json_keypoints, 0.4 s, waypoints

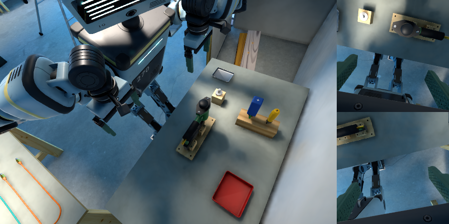R 298 -313 1232, 0 0 -100, 0 -100 0, 110. L 364 28 1205, 0 0 -100, 0 -100 0, 110. Base. Camera 615 -415 1673, -40 35 -85, 82 56 -15
{"right": {"points": [298.0, -313.1, 1352.1, 298.3, -247.8, 1232.2, 298.5, -377.8, 1231.9]}, "left": {"points": [363.8, 28.0, 1324.9, 364.1, -37.0, 1204.8, 363.8, 93.0, 1204.9]}, "base": [0.0, 0.0, 0.000]}

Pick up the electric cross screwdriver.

{"right": {"points": [298.3, -312.0, 1352.2, 298.6, -246.8, 1232.3, 298.7, -376.8, 1232.1]}, "left": {"points": [364.0, 29.1, 1324.7, 364.4, -35.9, 1204.7, 364.0, 94.1, 1204.7]}, "base": [20.9, -30.5, 0.000]}
